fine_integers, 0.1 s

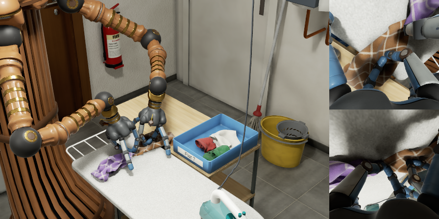R 508 -76 903, 31 16 -94, 84 42 35, 0, tips 0 -5 176, 146 0 157, 3 9 177, -146 0 157. L 548 21 892, -12 -22 -97, -46 -85 25, 0, tips 0 15 178, 139 0 161, 0 -3 174, -140 0 160. Base. Camera 1268 -1576 2124, -32 80 -52, 93 36 -2
50757,-7613,90312,15314,24878,4467,0,0,-520,17604,14567,-5,15733,297,940,17685,-14594,3,15721,54849,2071,89208,28058,-7051,-859,0,0,1504,17786,13870,-21,16123,-21,-302,17366,-14024,9,16035,0,0,0

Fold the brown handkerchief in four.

50776,-7642,90273,15314,24879,4471,0,0,-129,17372,14586,-5,15716,12,-95,17075,-14563,1,15718,54792,2129,88451,28191,-7073,-853,833,0,1391,17917,14003,-18,16014,22,-1221,17911,-14112,-55,15947,-1,-6,-6
